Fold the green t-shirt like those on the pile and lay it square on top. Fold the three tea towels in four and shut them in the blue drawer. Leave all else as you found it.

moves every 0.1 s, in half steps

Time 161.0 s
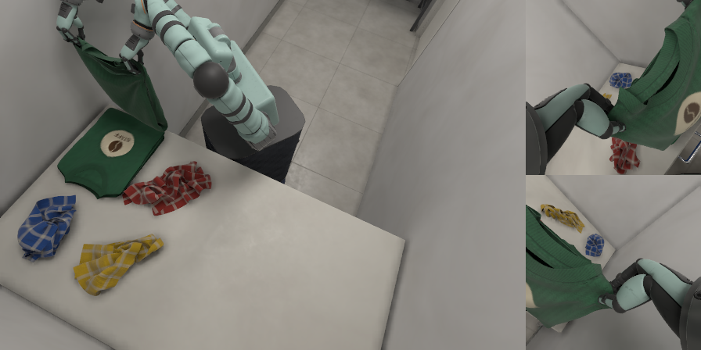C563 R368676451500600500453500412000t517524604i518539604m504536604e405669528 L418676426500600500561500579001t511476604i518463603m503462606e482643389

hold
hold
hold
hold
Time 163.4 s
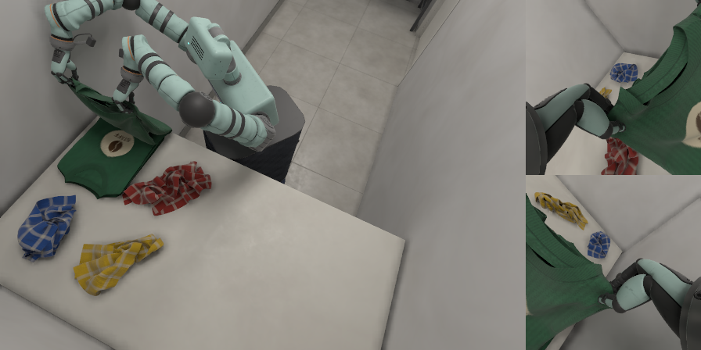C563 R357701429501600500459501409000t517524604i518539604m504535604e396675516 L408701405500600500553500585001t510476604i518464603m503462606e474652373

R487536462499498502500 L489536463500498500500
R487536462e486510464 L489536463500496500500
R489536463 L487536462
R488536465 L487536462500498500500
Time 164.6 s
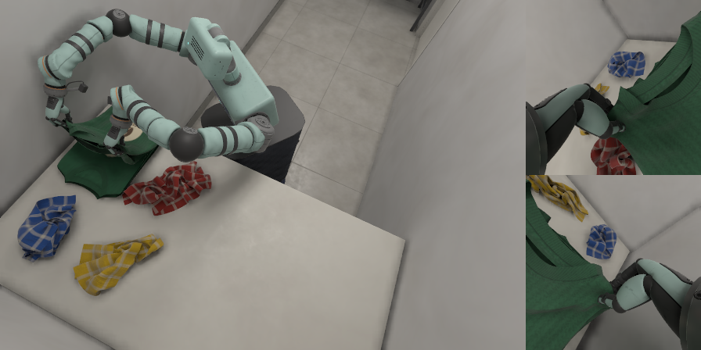C563 R347728405501600500461500408000t517524604i518539604m504535604e388686493 L397728381501600500548500588001t510476604i518463603m503462606e467669357

R488538465 L488538465e488540477
R488538465 L488538465501498503500e488542477
R488538465 L488538465501496503500e490538481
R488538465499498502500 L488538465e488538484
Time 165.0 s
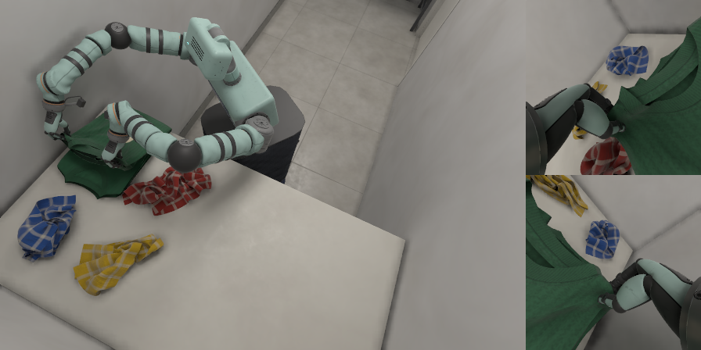C563 R343738397500600500461500408000t517524604i518539604m504535604e387693484 L394738374500600500546500589001t510476604i518463603m503462606e465677352

R488538468 L487538467500496500500
R488538468 L488538468
R488540468500498500500 L488540468499496502500
R488540468 L487540467499496502500
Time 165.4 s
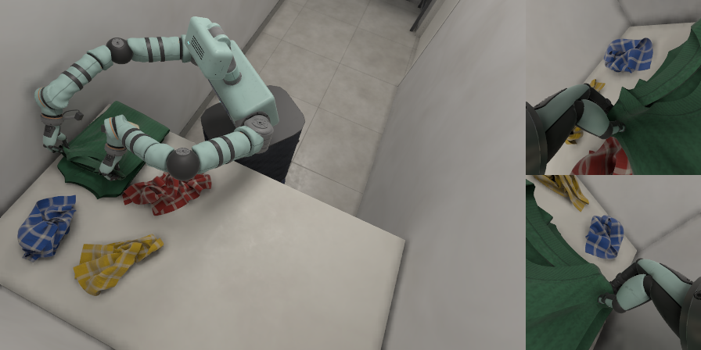C563 R339747389501600500462500407000t517524604i518539604m504535604e388700473 L390747366500600500543500590001t510476604i518463603m503462606e463684349

R491540472 L489540471500496500500
R494530478499498502500 L492530477
R496516486 L496518486
R503506495 L500508493m502514491
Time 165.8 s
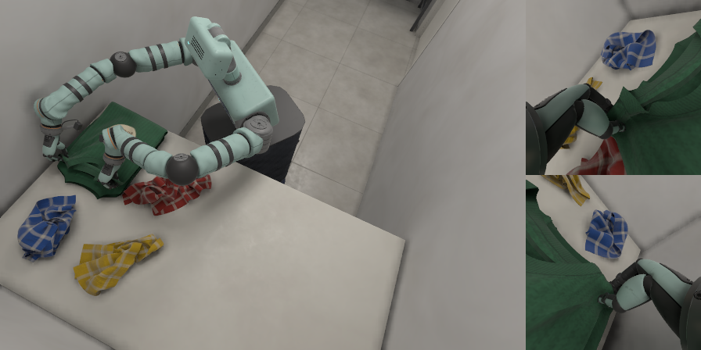C563 R337753385501600500463500407000t517524604i518539604m504536604e391707464 L388753362500600501542499591001t510476604i518463604m503461606e462689348

R504500500
hold
hold
Li496522485
R504498500
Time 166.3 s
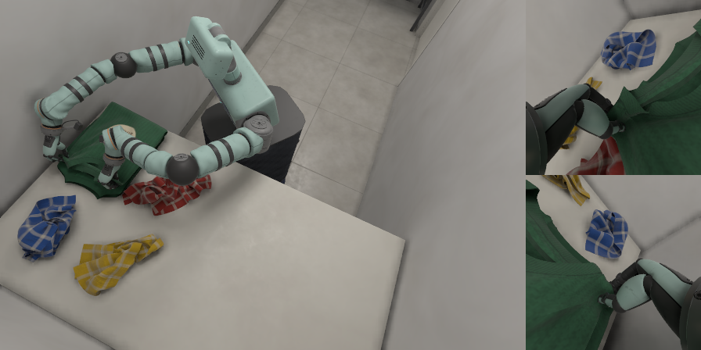C563 R337753385500600500463500407000t517524604i518539604m504536604e392707463 L388753362500600501542499591001t510476604i518463604m503461606e462689348

hold
hold
hold
R501500498500502500500 L501502498
R500502496 L501504498
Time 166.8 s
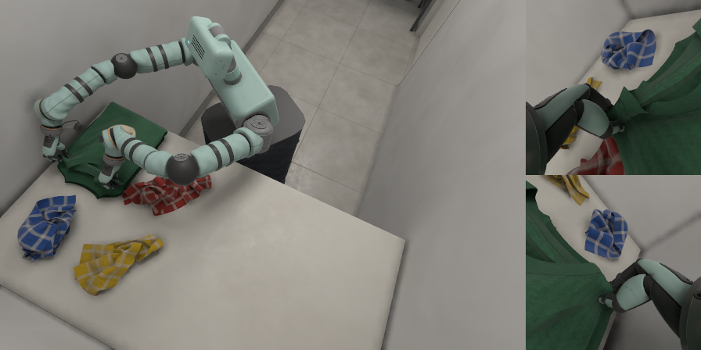C563 R337753384500600500463500407000t517524604i518539604m504536604e392708462 L388753362500600501542499591001t510476604i518463604m503461606e462690348

R501506491500504500500 L501506498
R499508490 L500508496
R497508489501504503500 L499510495
R498510487501506503500e527516458 L499512495
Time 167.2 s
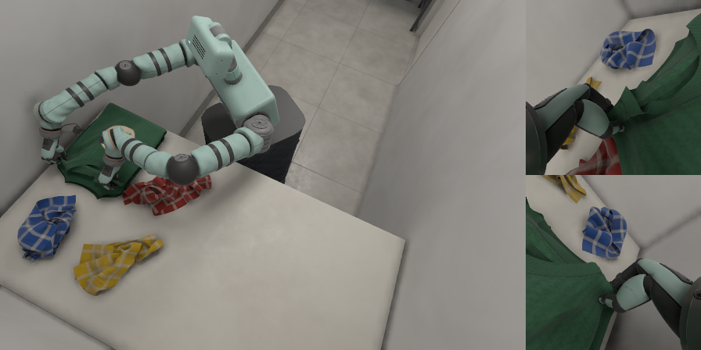C563 R336754382500600500460500408001t517525604i518539604m504536604e396710455 L388754362500600501542499591001t510476604i518463604m503461606e462690348

R501512491e521514468 L499512495
R503512495500502500500e513514482 L499512495
Re507510492
hold
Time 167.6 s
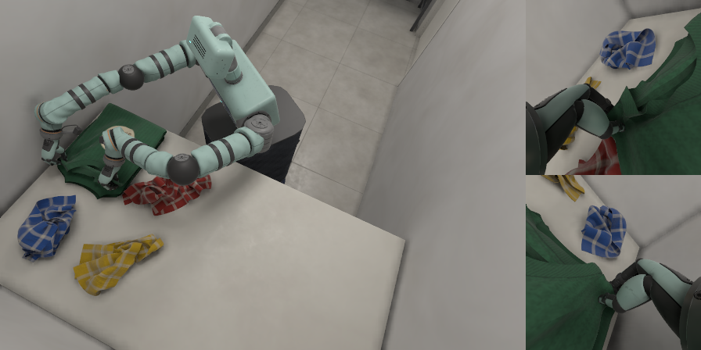C563 R336755382500600500459500409001t517525604i518539605m504536604e399711451 L388754362500600501542499591001t510476604i518463604m503461606e461691348

hold
hold
L500510496497498501500
hold
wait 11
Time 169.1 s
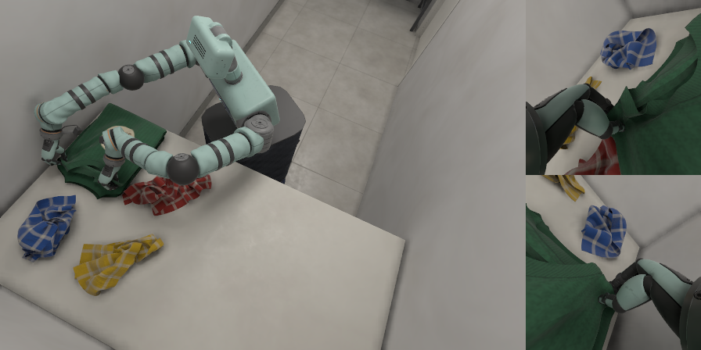C563 R336755382500600500459500409001t517525604i518539605m504536604e399711451 L388754362500600500541500591001t510475604i518463604m503461606e461691348

hold
R500500496e495500509 L500502496
R501490498t500533485i497481489m501494495e489494515 L500494496t507466484i497517489m501509492
R500490500t498516495i499499498m500508500 L500492496t504483494i500498499m500493499
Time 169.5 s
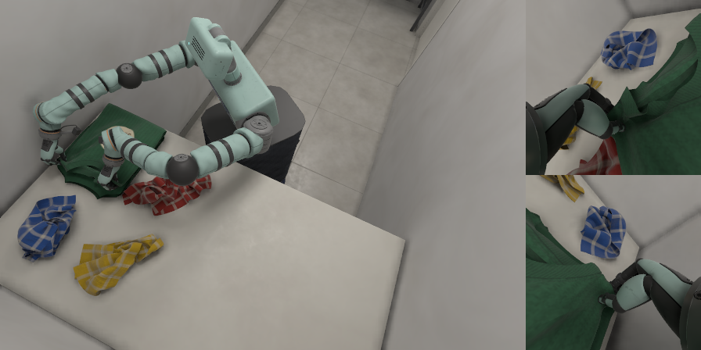C563 R336754381500600501459501409001t517525604i518540605m503537604e397710452 L387754361500600500541500591001t510475604i518462604m504460606e461691348

R502488501t496498500i500516501m500519501 L501490498t503502500i500481502m500483501
R507490504t496492501i500520501m499522502 L504492500t502508500i500478501m499482499
R509490505t496489501i500520500m501519500 L503490502t502511501i499480499m500484498
R508490507i500511499m501509499 L502490504t501510501i499490500m500492499
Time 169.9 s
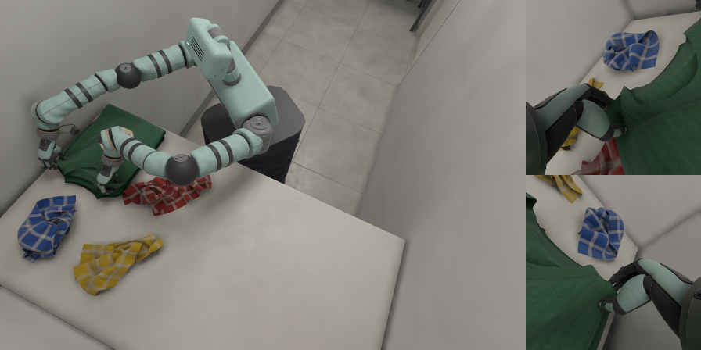C563 R335752381500600500459500409029t513519605i518560605m503561605e397709452 L387752361500600500541500591028t513481604i518439605m503440605e462689348

R508490507t499497500i500503500m501502500 L503490502t501504501i500497500m500497500
R508490507t500500499i500499500m500499500 L503490502t500500501i500501501
R510486506t500501500 L502486501t500498500m500501500
R509480508 L501478503
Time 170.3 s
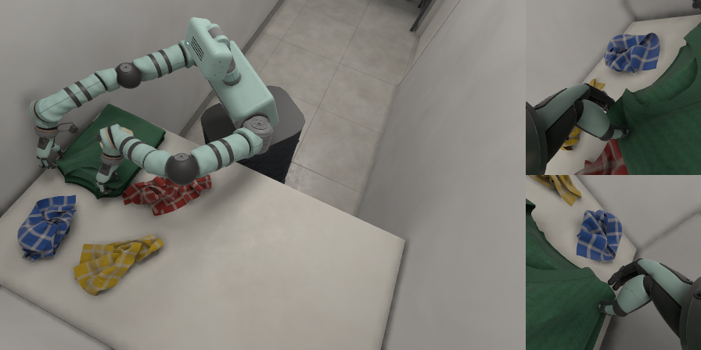C563 R335749381500600500459500409031t513518604i518561605m504561605e398708452 L387750361500600500541500591031t513483605i517439606m503439605e462688348

R508474509 L502472504
R510466510 L504466505
R511460513 L505460507
R513458514 L506458510
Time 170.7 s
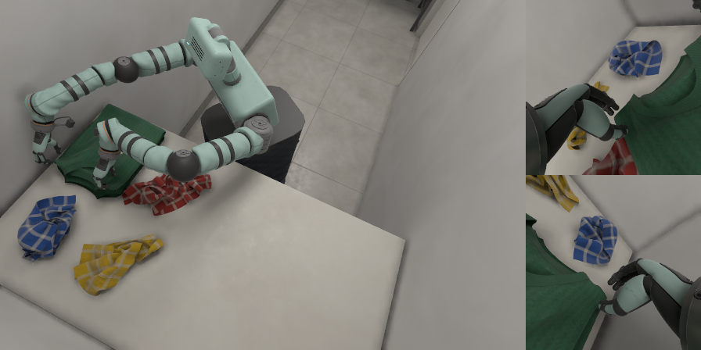C563 R336742382500600500459500409030t512518605i518561605m504561605e396704455 L388742362500600500541500591030t513482605i517439606m503439605e464684349

R512460516 L507460511
R510466515 L506464510
R509474512 L505474507
R509486508 L502486504
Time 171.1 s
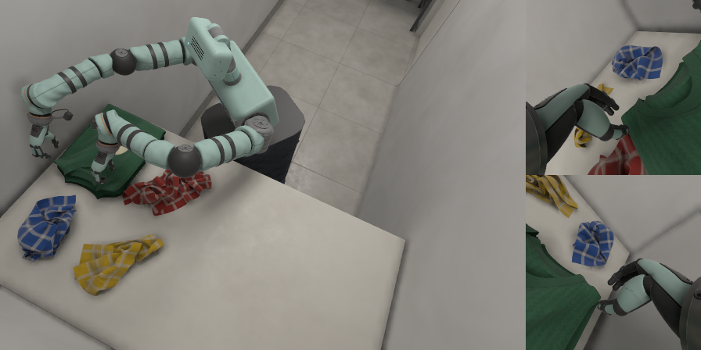C563 R337735384500600500459500409030t512518605i518561605m504561605e394700459 L389736364500600500541500591030t513482605i517439606m503439605e465680350

L502494501
hold
hold
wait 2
R510492506t500495500i500505500m500505500 L492498498500510500500
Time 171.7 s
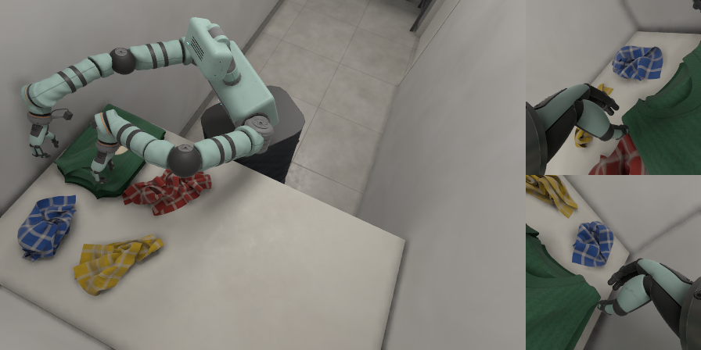C563 R337735384500600500459500409030t512518605i518561605m504561605e394699460 L389736364500600500541500591030t513482605i517439606m503439605e465680350

R516484509 L479500492500518500500
R521478512e492480526 L468502491500526500500
R525474512 L464504491500532500500
R527472513 L459502490502534501500
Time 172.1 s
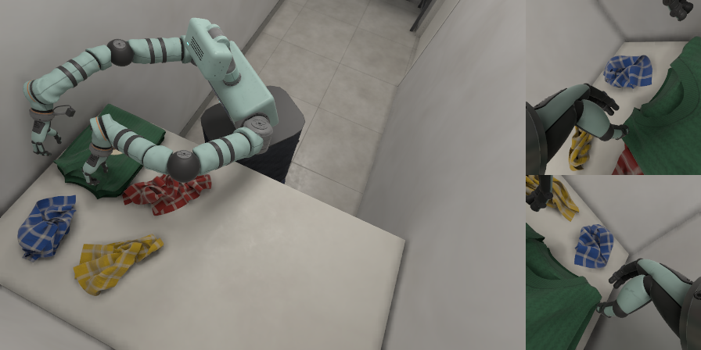C563 R340731385500600500459500409040t512513605i518566605m504565605e392694467 L382737362501600500558500582030t513482605i517439606m503439605e463685348

R527472513 L459502490501534503500
R525472512 L460502489499534502500
R524472511500500500500 L460502489499534502500
R524472511 L459504490501534503500
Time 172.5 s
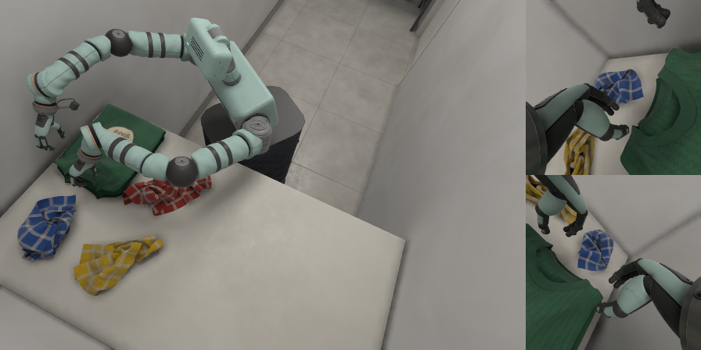C563 R345726388500600500458500409040t512513605i518566605m504566605e391689473 L372737359501600500577500564030t513482605i517439606m503439605e461692347

R526472511 L459502490502534501500
R525472512 L459502490500534500500
R524472511 L460504489499534502500
R524472511 L459502490499534502500
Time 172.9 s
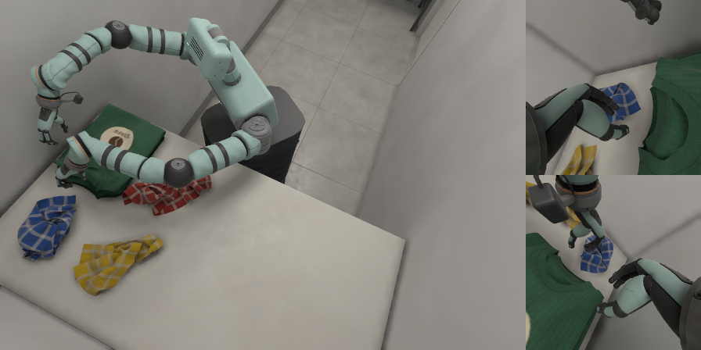C563 R350720390500600500459500409040t512513605i518566605m504566605e391685477 L363739356501600500591499542030t513482605i517439606m503439605e457699350

R522474510 L462502490501532503500
R518478508 L472502493501524503500
R513484505 L482500494499516502500
L494498499499508502500
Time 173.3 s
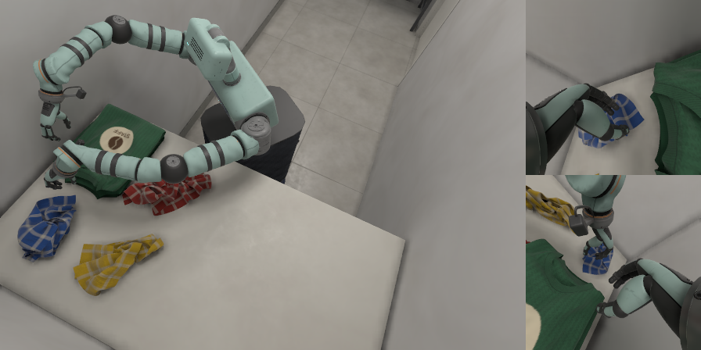C563 R353716391500600500458500409040t512513605i518566605m504566605e392682480 L355740354500600500597500524030t513482605i517439606m503439605e452703356

R505496503 L502498501
hold
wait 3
L505496503
hold
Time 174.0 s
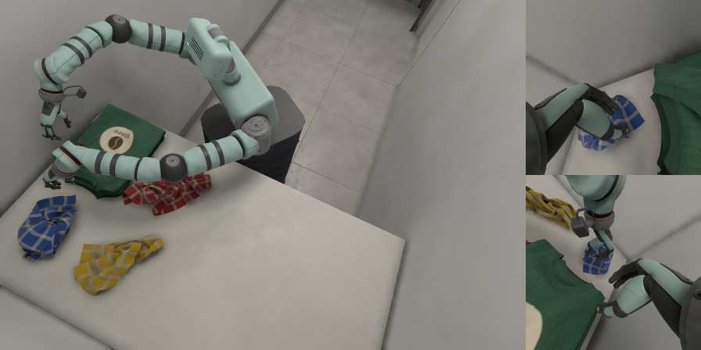C563 R354716391500600500459500409040t512513605i518566605m504566605e392682480 L355740354500600500597500524030t513482605i517439606m503439605e452703356

L505496503
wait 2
R502500501 L506500501
R500514500e487540490 L503516502501502498500e489532503
R501536498501500498500e471582490 L502536501e485570494
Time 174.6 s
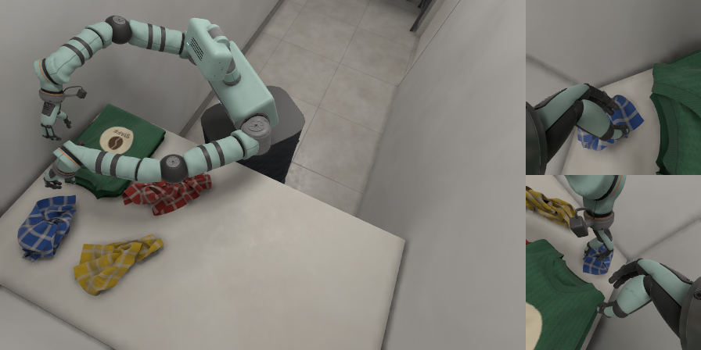C563 R354717391500600500459500409040t512513605i518566605m504566605e390685480 L355741355500600500597500523030t513482605i517439606m503439605e452705356

R497552498e464604491 L499552497501500498500e484594484
R496548500e466598492 L499548497e484594479
R503536502e470588492 L503536502e484588479
R510514503499500502500e475572490 L507514504499500502500e484574484
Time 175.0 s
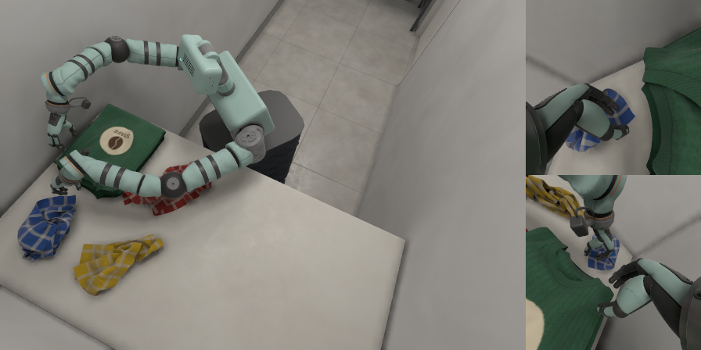C563 R353729391501600501459501409040t512513605i518566605m504566605e383706479 L355753354501600501597499523030t513482605i517439606m503439605e449726350

R510494506e487544490 L510492503498500503500e488546497
R509486505499500502500e497518489 L510486503e493516508
L507490504e496500511
L505500503
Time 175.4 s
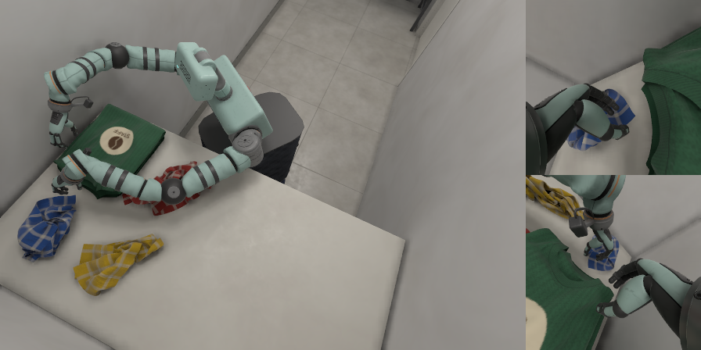C563 R354728391500600500458499409040t512513605i518566605m504566605e381711479 L356751355500600500597501523030t513482605i517439606m503439605e448731349

hold
hold
L497504498
L490508497
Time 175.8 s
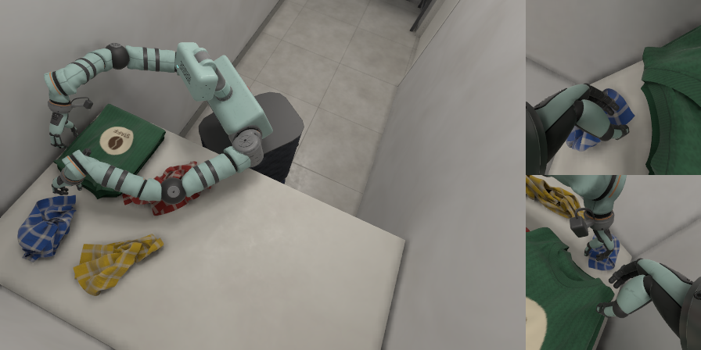C563 R354728391500600500458500409040t512513605i518566605m504566605e381711479 L355753354500600500597500523030t513482605i517439606m503439605e448732349

L484514495
L479522492
L480528491500498500500
L485532494
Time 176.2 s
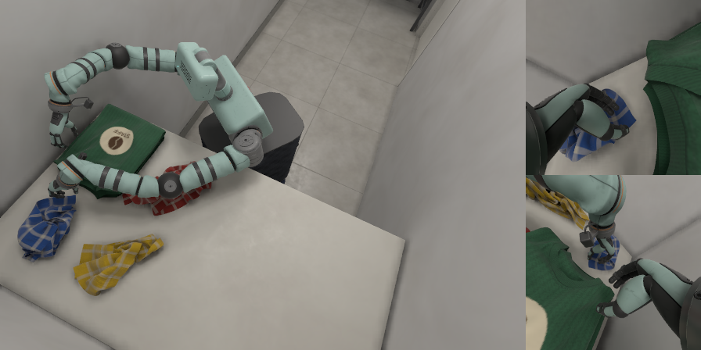C563 R354728391500600500458500409040t512513605i518566605m504566605e381711479 L350758352500600500597500523030t513482605i517439606m503439605e445731355

L490534497500500500500
L495534497
L500528500
L504518500
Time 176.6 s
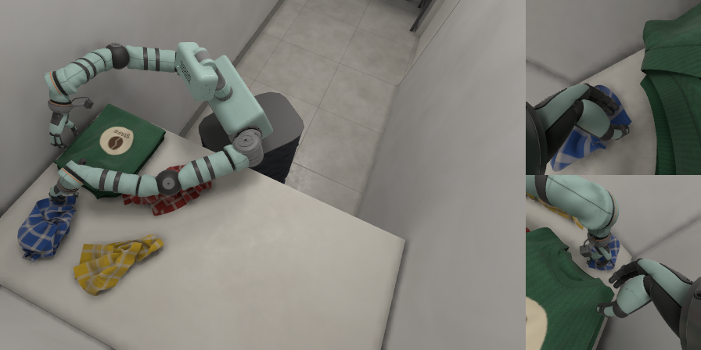C563 R354728391500600500458500409040t512513605i518566605m504566605e381711479 L347765352501600500597499523030t513482605i517439606m503439605e443734357

L504508500
L506506501
hold
L504506500
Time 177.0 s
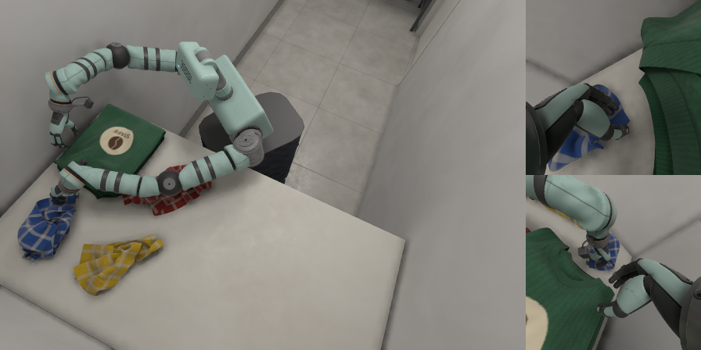C563 R354728391500600500458500409040t512513605i518566605m504566605e381712479 L347766352500600500597500523030t513482605i517439605m503440605e443734357

Li501501500
R502498501 Lt500499500i501502500m500501500
Lt500495500i500505500m500504500
Lm500504500
Lt500495500i500505500m500504500
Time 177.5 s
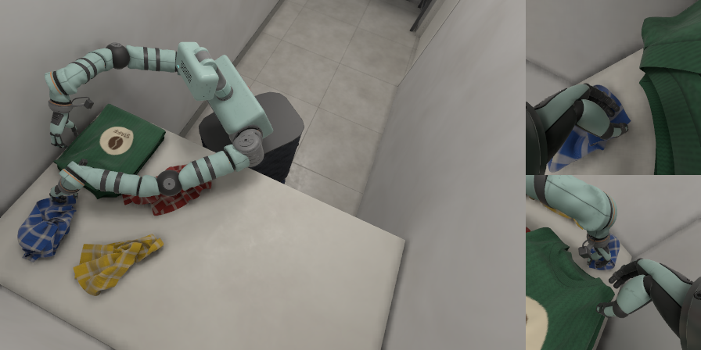C563 R354729391500600500458500409040t512513605i518566605m504566605e381712479 L347766352499600500597501524022t513478605i517442605m503443605e443734357

Lt500496500i500505500m500504500
Lt499496500i500505500m500504500
Lt499496500m500504500
Lt500496500i500505500m500504500
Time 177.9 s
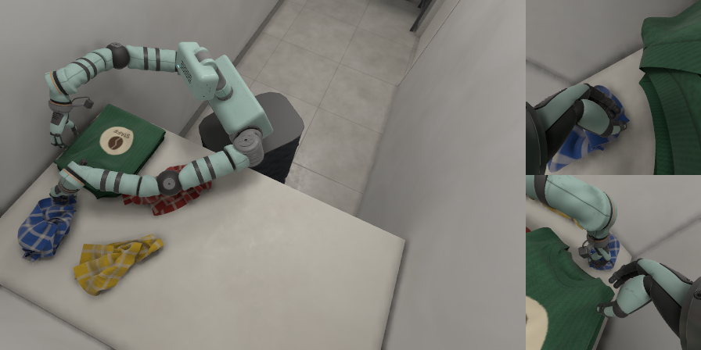C563 R354728392500600500458500409040t512513605i518566605m504566605e381712479 L347766352500600500597500523014t513474605i517447605m503448605e443734357

Lt500495500m500504500
Lt500495500i500504500m500504500
Lt500495500i500504500m500504500
Lt500494499i500504500m500504500
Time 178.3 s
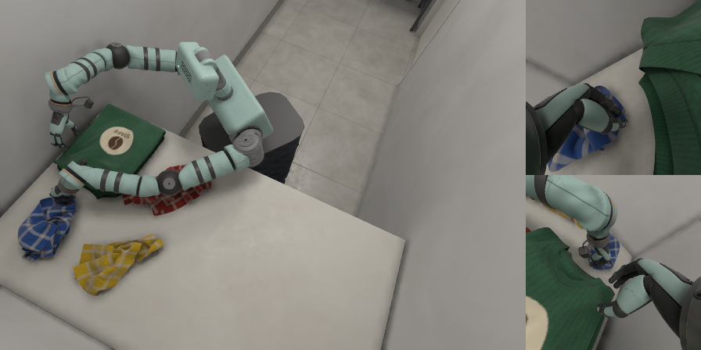C563 R354728392500600500458500409040t512513605i518566605m504566605e381712479 L347766352500600500597500523005t513470605i517452605m503453605e443734357

Lt500494499i500504500m500504500
Lt500494499i500504500m500505500
Lt500495500m500504500
Lt500496500i500499500m500505500
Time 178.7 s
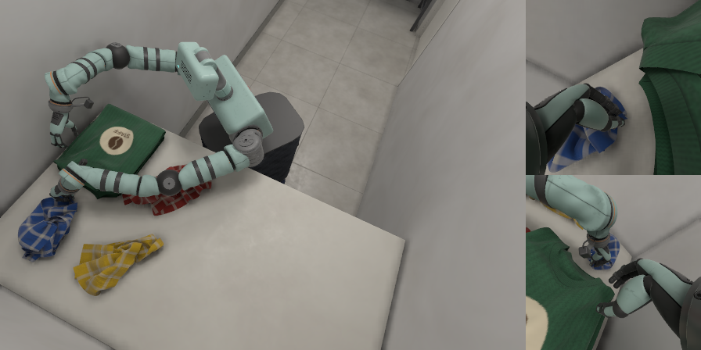C563 R354728391500600500458500409040t512513605i518566605m504566605e381712479 L347766352500600500597500523000t513467605i517455606m503457605e443734357

Lt500499499m500505500
Lt500493498i500504499m500502499
Lt502478491i499514495m501506497
Lt504465481i498522489m501509493
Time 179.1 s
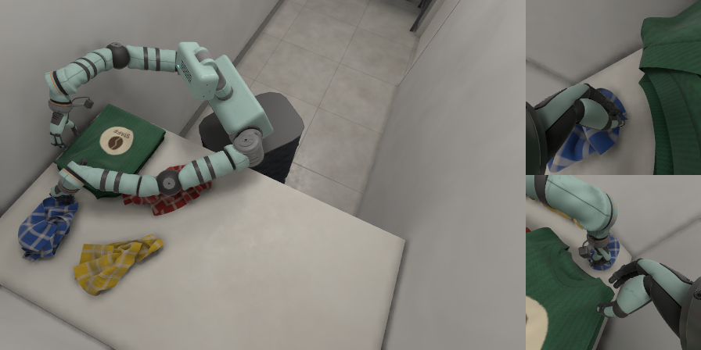C563 R354728392500600500458500409040t512513605i518566605m504566605e381712479 L347766352500600500597500523000t513467605i517456605m504459605e443734357

Lt506460475i498525485m501512492
Li498524486
hold
Lt505462476
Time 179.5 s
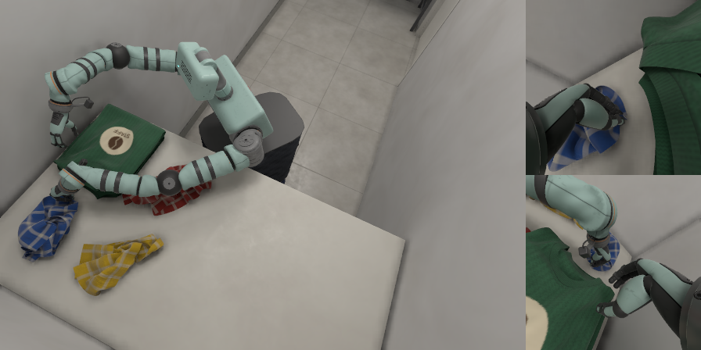C563 R354728391500600500458500409040t512513605i518566605m504566605e381712479 L347766352500600500597500523000t513466605i518457605m504459605e443734357

hold
hold
hold
hold
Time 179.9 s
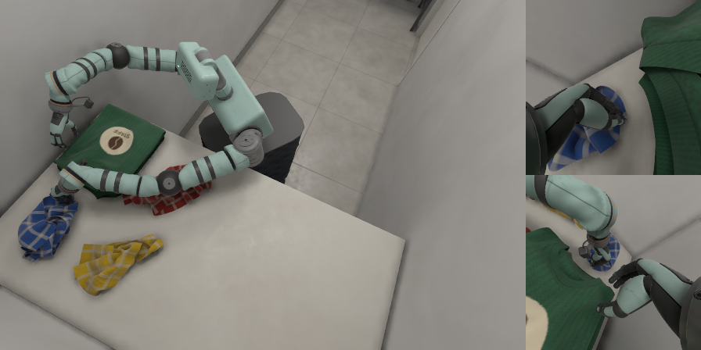C563 R354728391500600500458500409040t512513605i518566605m504566605e381712479 L347766352500600500597500523000t513466605i518457605m504459605e443734357

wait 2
L504502500
L506482497498500503500
L507456492498500508500
L509428489497498512500
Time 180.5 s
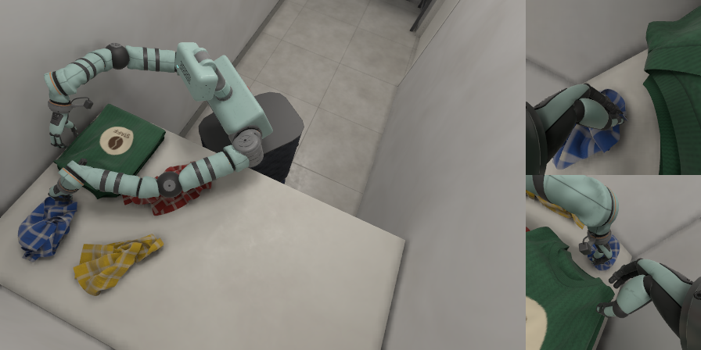C563 R353729391500600500458500409040t512513605i518566605m504566605e381712479 L347762350497600499597503523000t513465605i518457605m504459604e444733355

L510412490495498516500
L511408488495498516500
L510408487495498516500
L510408487495498516500
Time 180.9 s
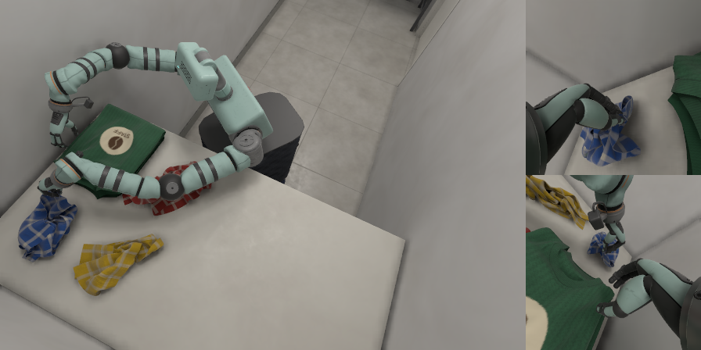C563 R354728391500600500458500409040t512513605i518566605m504566605e381711479 L348742348486599496596515525000t513465605i518458605m504459604e447727351

L510410487496498514500
L511410488495498516500e508460493
L514410492495500516500
L516408493497500517500
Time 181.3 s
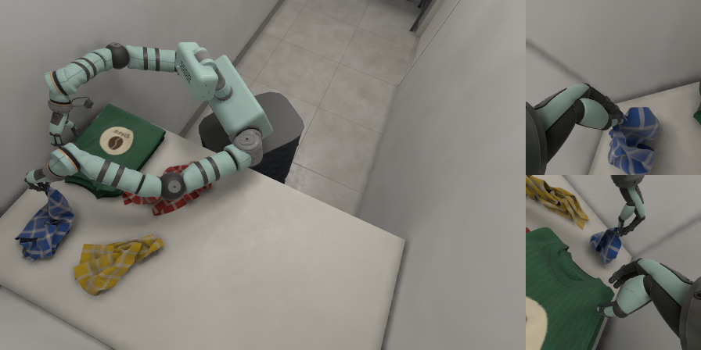C563 R354728391500600500458500409040t512513605i518566605m504566605e381711479 L350723345474596493593527525000t513465605i518458605m504459604e449719348

L514410492497498517500
L516410493493498519500
L516410496492498521500
L518410497494498522500
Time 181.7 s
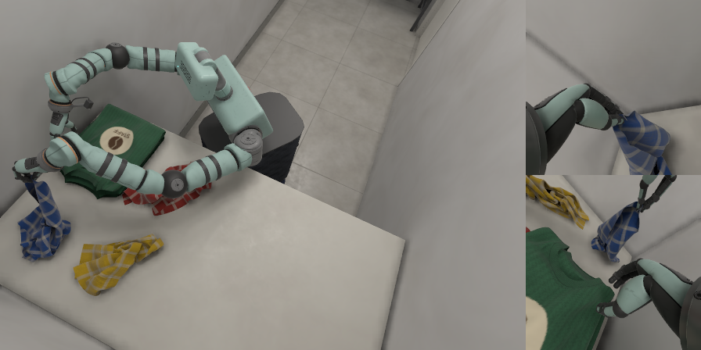C563 R354729391500600500458500409040t512513605i518566605m504566605e381711479 L352703343461591489588541525000t513465605i518458605m504460604e452712347

L518410497493498524500
L518410497493498524500
L519410495493498524500
L519412495491498523500
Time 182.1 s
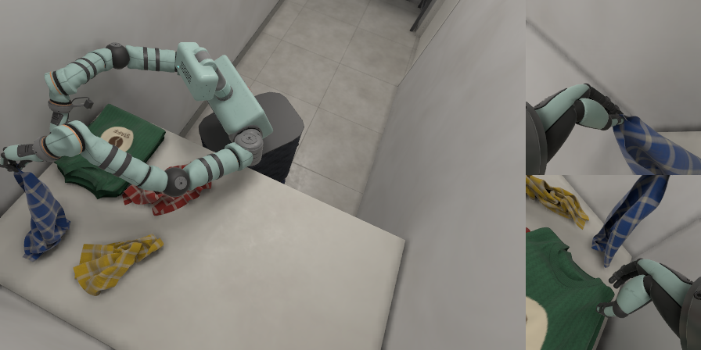C563 R354728391500600500458500409040t512513605i518566605m504566605e381711479 L355683341446582484579557524000t513465605i518458605m504460604e454706346

L519410495491498523500
L519412495494498522500i498522487
L519412495494500522500
L522412494493498524500
